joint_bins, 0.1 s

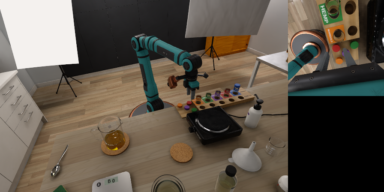R joints -17 -17 113 1 84 110, 463 123 989, 1 2 -100, 100 -6 1, 44. Base. Camera 1166 -327 1603, -79 17 -59, 28 95 -12

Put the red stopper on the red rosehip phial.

128 128 130 127 126 129 103 128 128 128
